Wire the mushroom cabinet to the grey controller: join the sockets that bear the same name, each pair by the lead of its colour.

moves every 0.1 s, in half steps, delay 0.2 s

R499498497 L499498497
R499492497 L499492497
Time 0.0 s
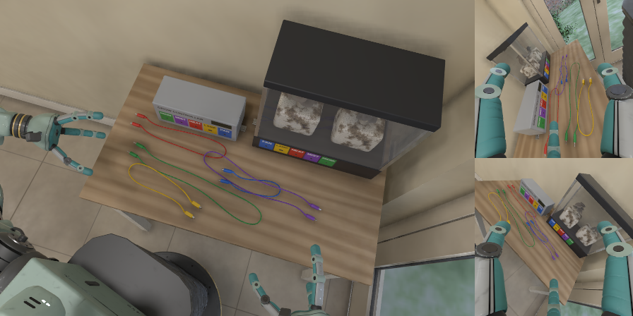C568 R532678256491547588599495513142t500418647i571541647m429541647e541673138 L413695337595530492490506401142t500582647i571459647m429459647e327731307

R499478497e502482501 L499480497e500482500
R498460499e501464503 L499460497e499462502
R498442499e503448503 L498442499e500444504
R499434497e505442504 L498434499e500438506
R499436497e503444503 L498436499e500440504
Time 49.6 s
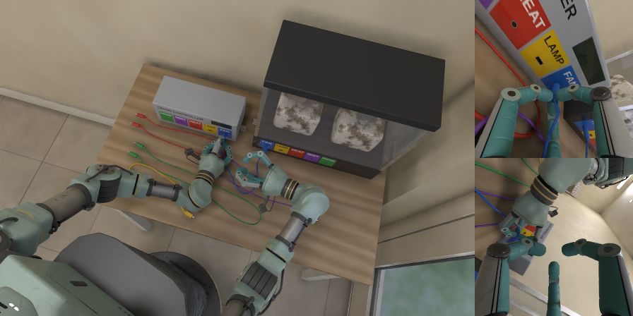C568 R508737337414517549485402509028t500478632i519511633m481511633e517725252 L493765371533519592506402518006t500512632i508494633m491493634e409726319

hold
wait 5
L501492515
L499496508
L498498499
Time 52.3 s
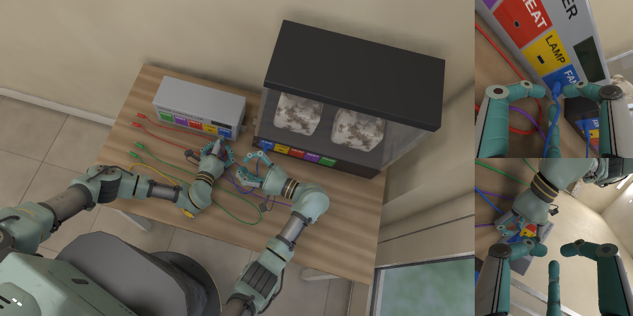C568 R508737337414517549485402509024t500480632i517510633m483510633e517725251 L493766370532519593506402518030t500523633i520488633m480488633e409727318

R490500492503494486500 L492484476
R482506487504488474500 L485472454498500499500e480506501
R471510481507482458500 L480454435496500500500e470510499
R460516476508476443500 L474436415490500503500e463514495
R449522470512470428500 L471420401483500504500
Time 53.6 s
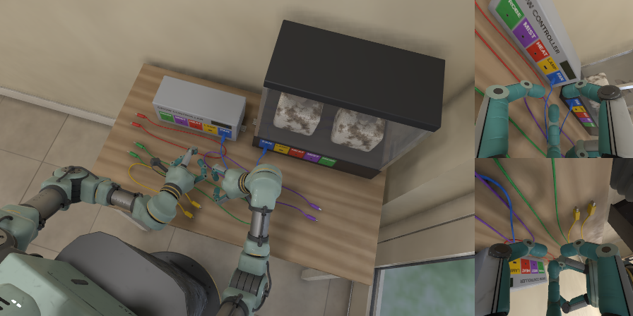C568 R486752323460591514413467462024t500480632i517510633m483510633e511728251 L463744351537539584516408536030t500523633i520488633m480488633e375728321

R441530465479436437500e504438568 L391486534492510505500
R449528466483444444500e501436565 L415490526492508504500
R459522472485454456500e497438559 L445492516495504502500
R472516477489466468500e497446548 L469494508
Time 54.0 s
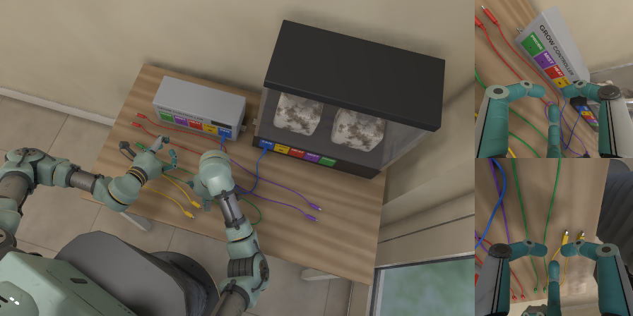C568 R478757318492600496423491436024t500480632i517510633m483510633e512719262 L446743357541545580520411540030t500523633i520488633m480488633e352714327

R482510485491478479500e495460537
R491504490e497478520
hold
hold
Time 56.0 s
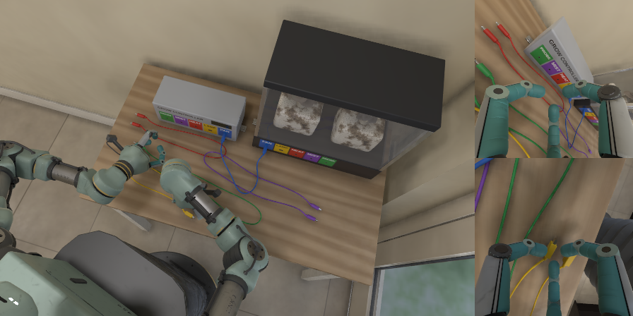C568 R472772313515598491447500415024t500480632i517510633m483510633e509718264 L440742359541546578522411541030t500523633i520488633m480488633e348710328

hold
hold
hold
Rt500505500i496498500m503498500 Lt500496500i496502500m504502500
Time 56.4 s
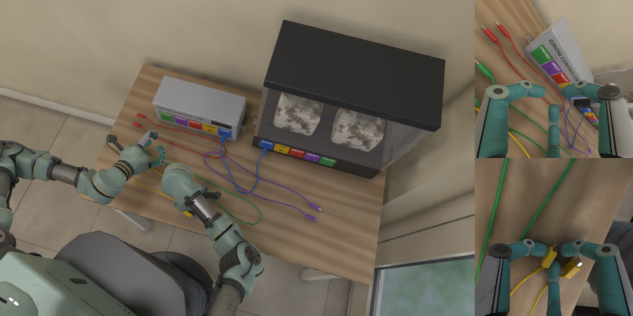C568 R473774313515598491447500415024t500480632i517510633m483510632e507720263 L440742359541546578522411541030t500523633i520488633m480488633e348710328

Rm504498500 Lt500498499i498501499m503502499
Rt500505500i496497500m504498500 Lt500496498i494504497m506504497
Rt500499500i496497500m500500501 Lt500500499i499501499m501501499
Rt500499500i499499500m500499500 Lt500498499i496503498m504502498
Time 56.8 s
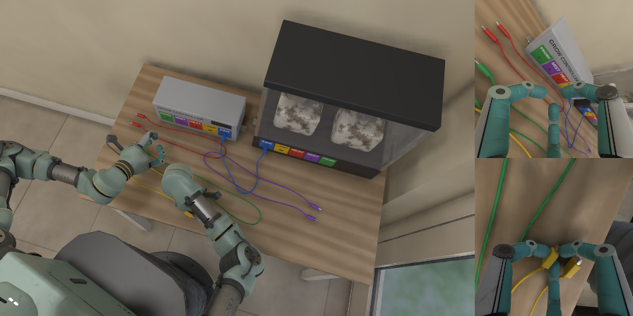C568 R473774313515598491447500415016t500484633i514508633m486509633e508720263 L440742359541546578522411541021t500519631i516491631m484491631e348710328

Rt500503498i495497497m505497497 Lt500499502i500500502m500500502
Rt500507496i492495494m508495494 Lt500499500i498501500m502501500
Lt500496498i494503497m506503497
Rm506496496 Lt500500501i501499501m499499501
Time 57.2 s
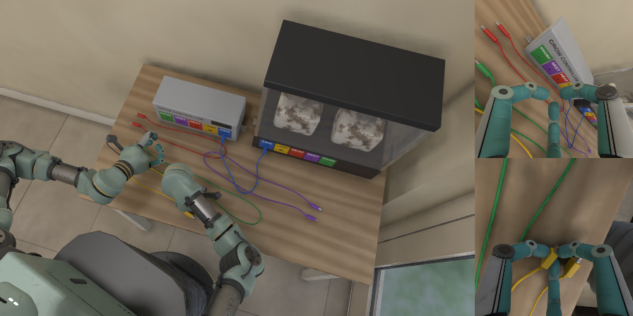C568 R473774313515598491447500415012t500484632i511507632m489508631e508720263 L440742359541546578522411541018t500518632i514492631m486492632e348710328

Ri495496496
Lm496498502
Rt500506497m503495498
hold
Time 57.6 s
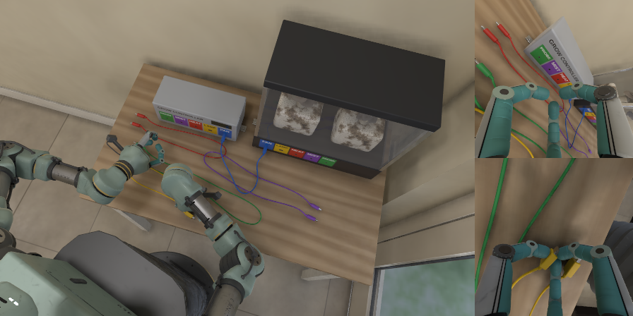C568 R473774313515598491447500415010t500484632i510507631m492508630e508720263 L440742359541546578522411541020t500518633i516491633m484491632e348710328

hold
R501494498i494495496m503495497
R501480498t500507496
R501458498i494495495m503494496
R501424498502500501500
R498396499504496501500m504494496e548412548 L500498496500502500500
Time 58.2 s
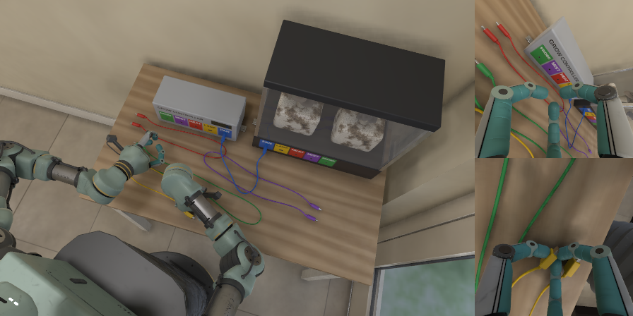C568 R473772313515598491447500415010t500484632i509507631m492508630e508719264 L440742359541546578522411541020t500518633i516491633m484491632e348710328

R490384509512484507500i496495496e547418539 L492502486498504493500
R481390523525468514500t500509495i496495497m504493496e533450519 L481508476496506482500
R469426537539450521500m505493495e504526478 L464516461496510466500
R463462548550436527500 L451522448493512455500
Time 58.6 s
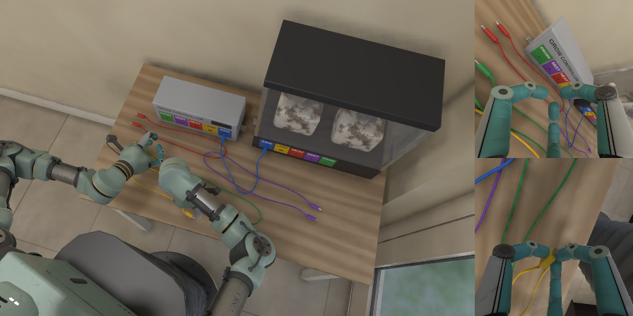C568 R471755315512599498454504411008t500484632i508506630m492508630e516707269 L440743358544546577519411542020t500518633i516491633m484491632e346709327

R459492553556430527500t500509494e469612422 L442528438492516448500
R462502556560428527500e481596420 L442530433491516445500
R462506561567430521500e492578420 L447526431490518447500
R461508564576430514500e496568419 L462516426491518450500
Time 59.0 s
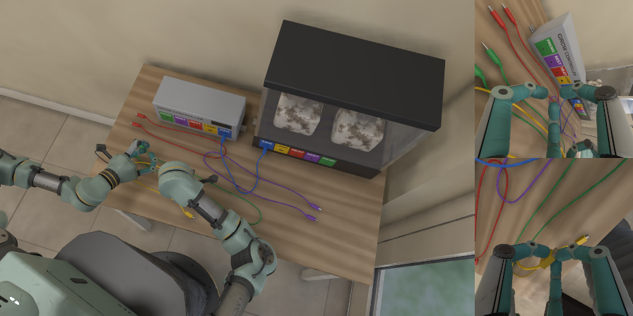C568 R465751323495597524482523404008t500485633i508506630m493508630e513720260 L432747350558536573501410544020t500518633i516491633m484491632e331705319

R456510565584432508500 L479502424493516455500
R456510565588436503500i497495497m504492495 L500492427495512462500
R460510562585444502500e513530443 L520484441495508473500
R465508553575452500500e528502470 L543480460497506484500
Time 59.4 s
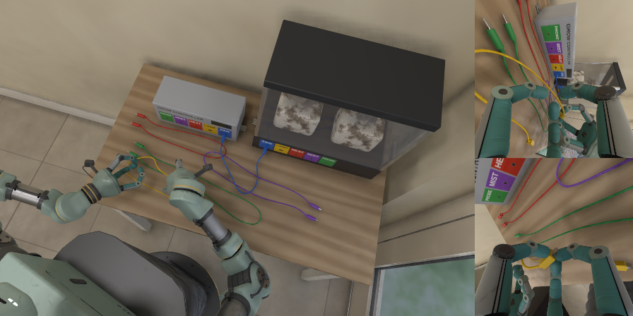C568 R457752334472579554514559421008t500485633i508506630m493508630e513730247 L426749338573522565481416550020t500518633i516491633m484491632e323704313

R471508543562462500500e538480495 L555484484
R480506531547472501500e541468511 L553496507
R489504519532482501500e533472515 L538504519
L520506516
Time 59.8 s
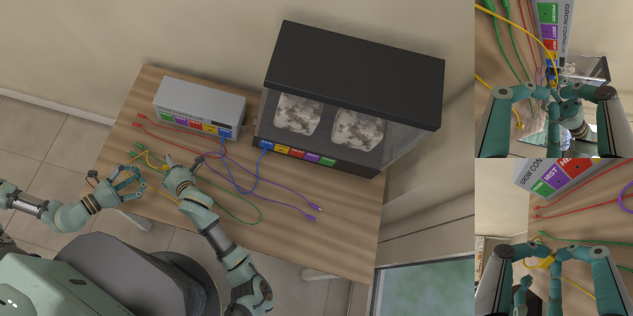C568 R451753344454553571531585457008t500484633i508506630m493508630e518729244 L433747332576516563474419552020t500518633i516491633m484491632e327709312

R497498501506496500500
Ri498495498m504491495
hold
hold
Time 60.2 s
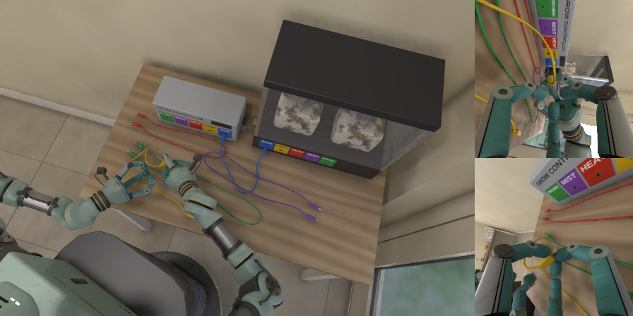C568 R449753346450546574533589468008t500484633i508506630m493508630e520727245 L436748335576516562474419552020t500518633i516491633m484491632e329710313

hold
hold
hold
hold
L504500501502508501500
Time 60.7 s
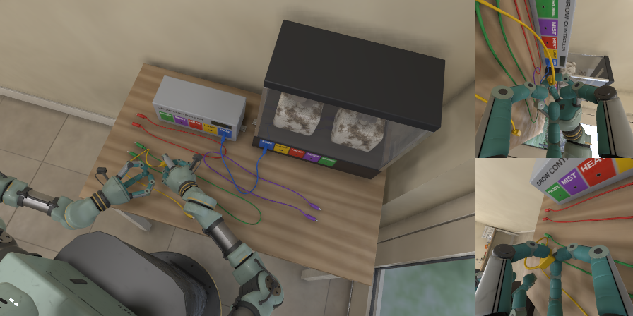C568 R450753346450546573533589467008t500484633i508506630m493508630e520727245 L436748335576516562474419552020t500518633i516491633m484491632e329710313

Rt500510493i498496498m503490494 L509502505505518504500
L514506514507532509500
L518508520508540512500
L525514524508536512500
Ri499496499 L531516526505526508500
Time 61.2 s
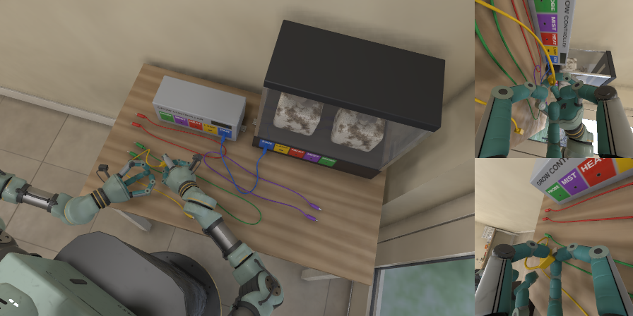C568 R449753346450546573533589467008t500484633i508506630m493508630e520727245 L438749336582516554482417552020t500518633i516491633m484491632e328706316

L534512523
L532506518
L522500510500502500500
L511498504
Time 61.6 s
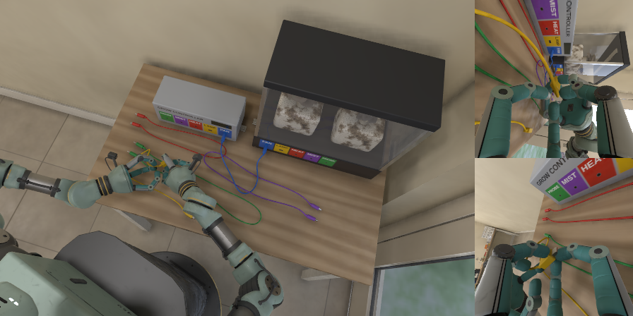C568 R449753346450546573533589467008t500484633i508506631m493508630e520727245 L443752340589519542493415552020t500518633i516491633m484491632e331705320

hold
hold
hold
L498500495t500494499i496503500m504502500
Ri500496500m503489494 L496502494
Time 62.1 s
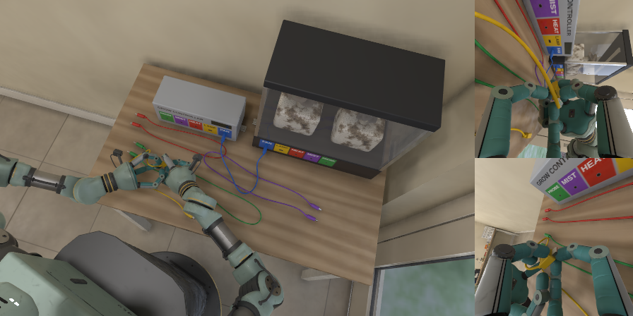C568 R449753346450546573533589467008t500484633i508506631m493508630e520727245 L445752342589519542494415552020t500518633i516491633m484491632e332705320

Lt500495500i495503500m504502500
Lt500496500i495502500m504503500
Lt500496500i495502500m504503500
Lt500495500i495503500m504503500
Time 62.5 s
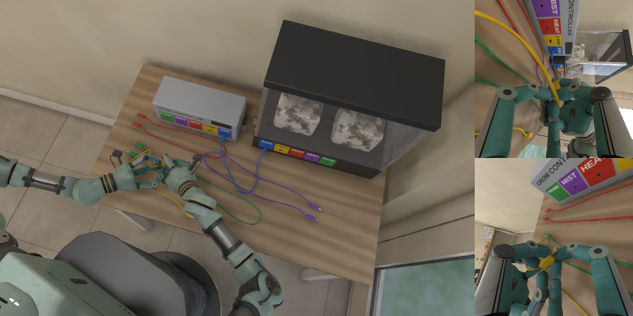C568 R449753346450546573533589467009t500484633i509506631m493508630e520727245 L445752341589519542494415552008t500512633i510494633m489494633e332705320

L501498498t500500499i495503500m504502500
Lt500499499i499501499m501500499
Lt500493495i492505493m508504494
Lt500487491i486508487m514508488
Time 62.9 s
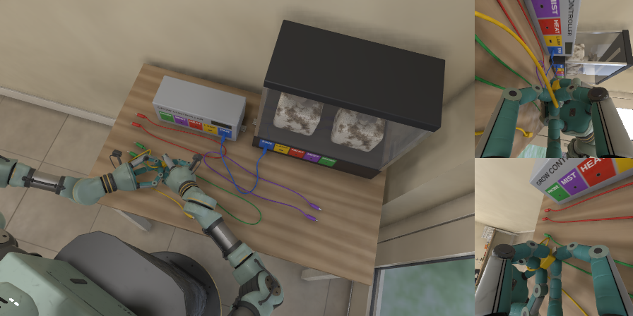C568 R450753346450546573533589467009t500484633i509505631m493508630e520727245 L444753341589519542494415552003t500511633i507496633m491495633e332705320

hold
Lt500488492m514508488
Rt500510492i498498499m502488494 Lt500487491i486509487
Li485509486m515509487
Lt500487490m516509486
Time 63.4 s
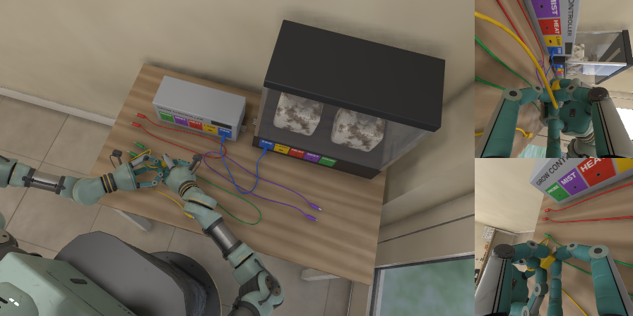C568 R450754346450546573533589467009t500484633i509505631m493508630e520727245 L444752341589518542493415551002t500510633i506496633m492495632e332705320

Lt500486490i484510485m516510486
Rt500505496i499499499m502496497 Lt500486489i483510484m517510485
Rt500500501i499500500m501500500 Lt500485489i483510483m517511484
Rt500498500i501501500m499501500
Rt500497500i503501500m497501500 Lt500485488i482511482m518511483
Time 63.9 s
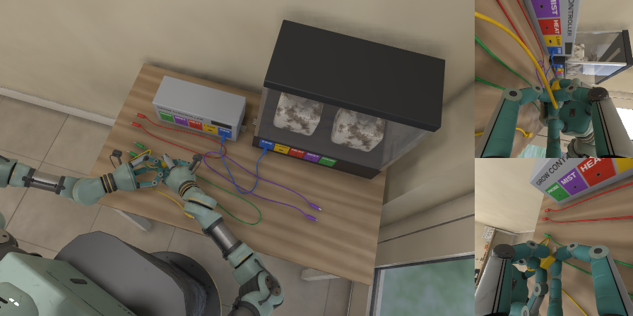C568 R449754346450546573533589467009t500485632i509506631m493509630e520727245 L444752341589518542493415551001t500510633i506496633m492495632e332705320

Rt500496500i504501500m496501500
Rt500494500i509503500m492502501
Rt500496500i510504501m490502502
Ri508503501m489502502
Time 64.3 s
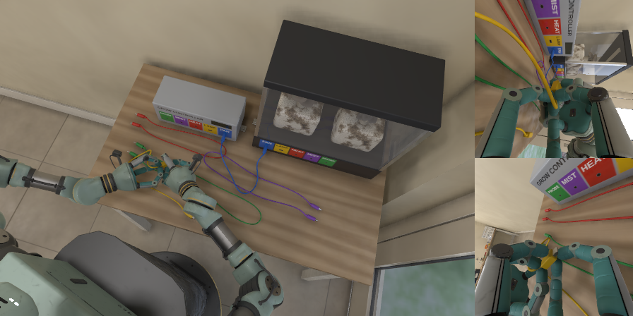C568 R449753346450546573533589468019t500480633i513509632m489511630e520727245 L444753341589519542493415552001t500509633i506496633m492495632e332706320

Ri503501501m492500502
Ri499500500m498499501
Rm501499500
Ri499500500
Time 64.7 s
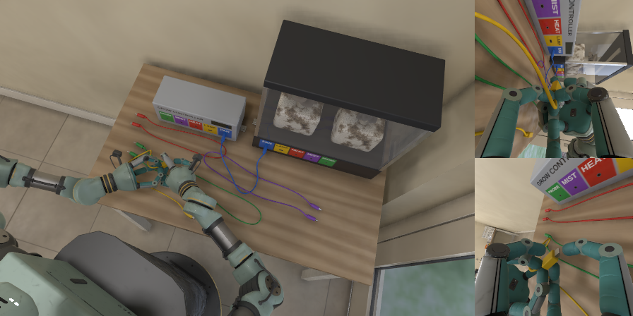C568 R449753346450546573533589467030t500477632i519511633m479511633e520727245 L445753341589519542494415552001t500509633i507496633m492495632e332706320

R507492492
R519484484m501500500e529480496
R531478475e549468495
R537474471e558458494
R530478473e549464495
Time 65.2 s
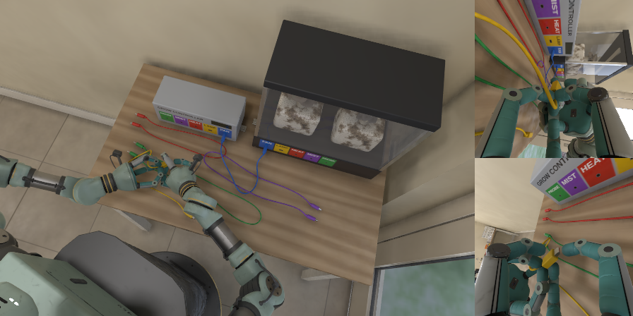C568 R452752344450546574533589467029t500477633i519511633m481511633e524725245 L444753341589519542494415552001t500509633i507496633m492495632e332705320

hold
hold
R501498496
hold
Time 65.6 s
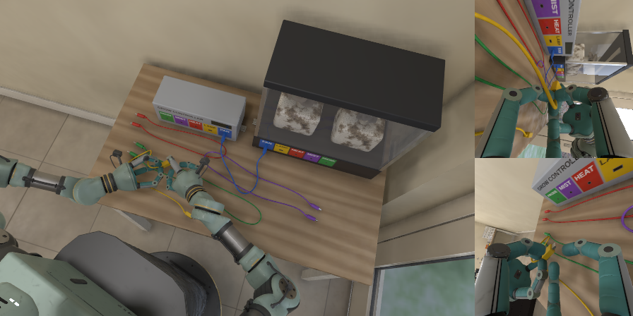C568 R455749341450546574533589468029t500477633i519511633m481511633e530721244 L445753341589519542494415552001t500509633i507496633m492495632e332705320

hold
hold
R512488485e517488496 L515500506505492504500
R526482471500504500500e530482483 L531504514509480510500
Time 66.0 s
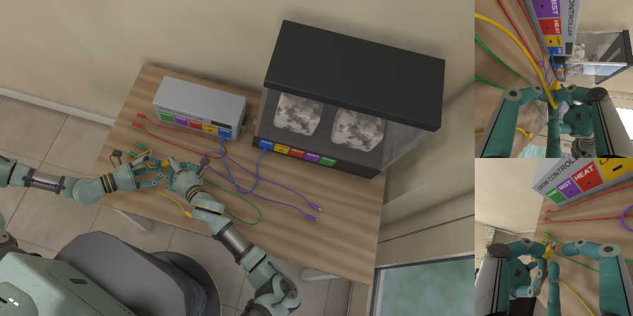C568 R455749341450546573533589467029t500477633i519511633m481511633e530721244 L444753341589519542494415552001t500509633i507496633m492495632e332705320

R555478457497518501500 L558510526514462518500
R581482449495534502500 L580518537518448526500e616590505
R604486445493548502500 L604526548523434534500
R617488444493558502500 L617532557525424541500
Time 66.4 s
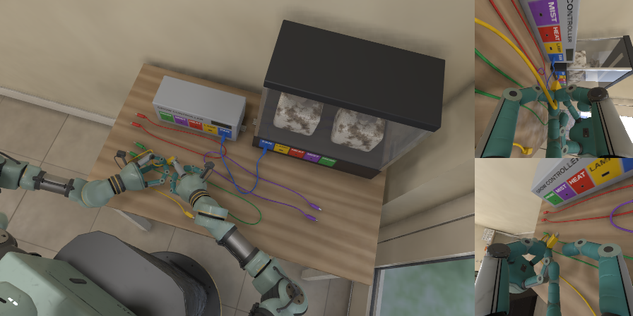C568 R463747336456547577530588464029t500477633i519511633m481511633e534720237 L452754346579521557492411545001t500509633i507496633m492495632e341714320

R626488445493562502500e489546404 L621532558527422542500
R630488444493566502500e481546409 L611530557524428539500
R632488445497566503500e477542414 L585526553517446530500
R630488444499566502500 L559522552510464519500
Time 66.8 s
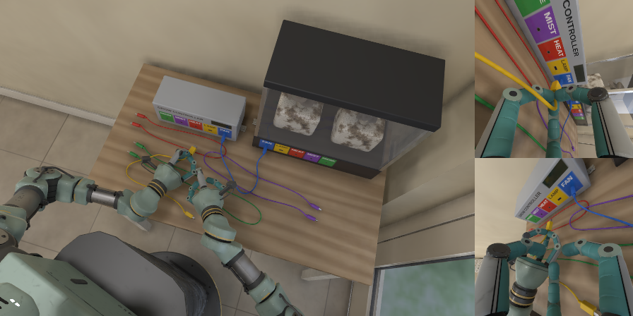C568 R483745327482550585515587452029t500477633i519511633m481511633e534728221 L470760357544524587497404528001t500509633i506496633m492495632e375734314

R630490444503566503500 L534518551505480508500
R627490445506566502500 L518514548
R622492450507564503500 L509508533
R611492454508560501500 L502504518500500500500
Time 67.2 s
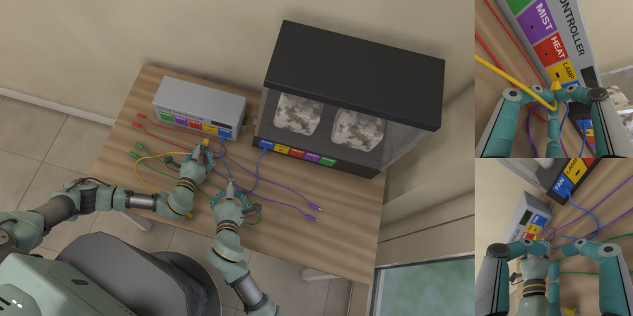C568 R509744317517549585492587452029t500477633i519511633m481511633e531733208 L478764366527523594501403524001t500509633i506496633m492495632e393736311

R589492463506548500500
R566494472504536500500e476518485
R539494482e483512494
R518496492500510500500e490508498
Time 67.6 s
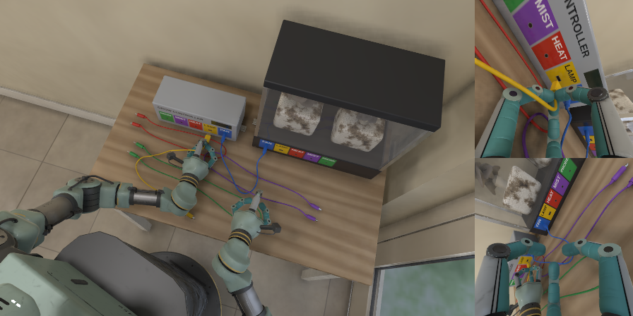C568 R524743311539546580480589458029t500477633i519511633m481511633e527736202 L478765368527523594501403524001t500509633i506496633m492495632e394735312

R503496497500504500500e495502502
hold
hold
hold
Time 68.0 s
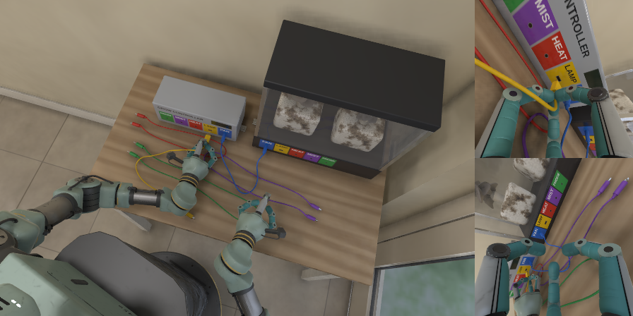C568 R526743310541546578478589459029t500477633i519511633m481511633e525737202 L478765368527523594501403524001t500509633i506496633m492495632e394735312

hold
hold
R498498499
R496498500
L496496499
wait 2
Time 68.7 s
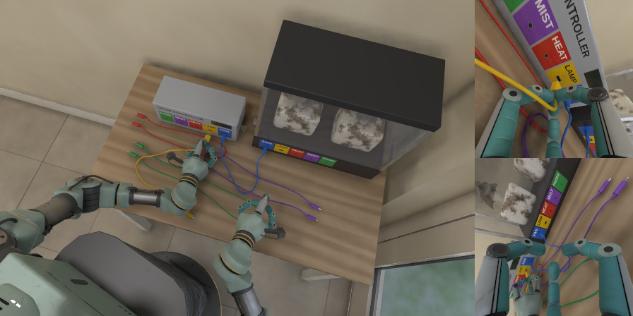C568 R526743311541546578478589459029t500477633i519511633m481511633e525737202 L478765368527523593501403524001t500509633i506496633m492495632e394735312

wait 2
L501498509
L502498518501500498500
L504496523
L505498521
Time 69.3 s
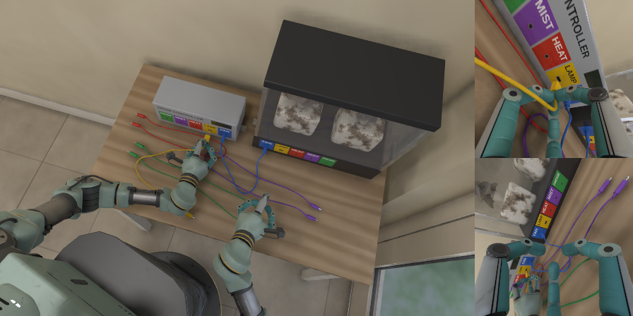C568 R526743311541546578478589459029t500477633i519511633m481511633e525737202 L478765368527523594501403524001t500509633i506496633m492495632e394735312

L504498518
L504500517
hold
hold
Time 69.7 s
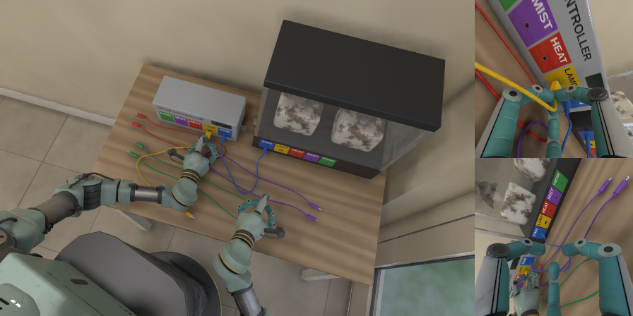C568 R526743310541546578478589459029t500477633i519511633m481511633e525737202 L479765371527523593501403524001t500509633i506496632m492495632e395734313

L498498516
hold
hold
hold
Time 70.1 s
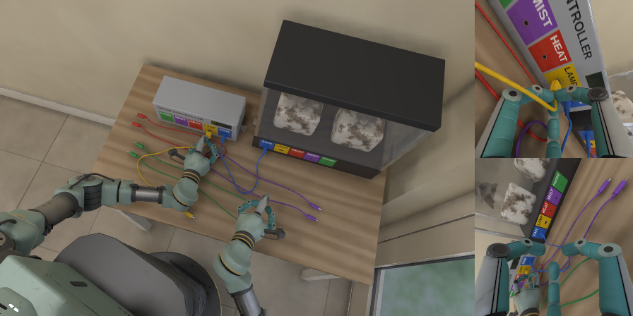C568 R526743310541546578478589459029t500477633i519511633m481511633e525737202 L480765371528523593501403524002t500509632i507495632m492495632e395734313

hold
hold
hold
hold
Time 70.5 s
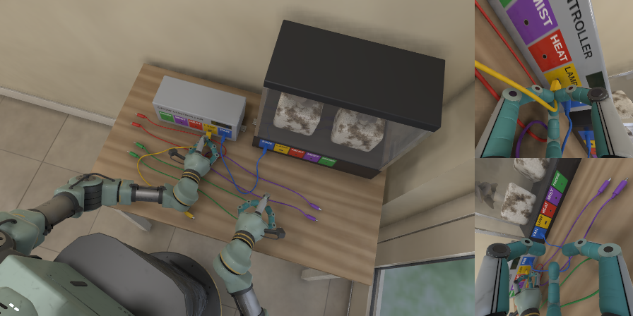C568 R526743310541546578478589459029t500477633i519511633m481511633e525737202 L480765371528523593501403524002t500509632i506495632m492495632e395734313

hold
L498496512
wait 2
L497496520
L496494526
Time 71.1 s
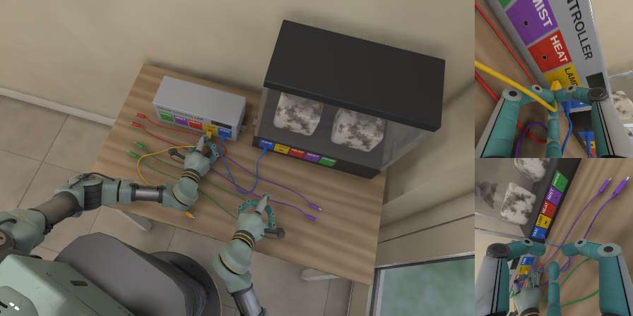C568 R526743310541546578478589459029t500477633i519511633m481511633e525737202 L480765372528523593501403524002t500509632i506495632m492495632e395734313

L498492533
L497490535
L497488535
L496486533
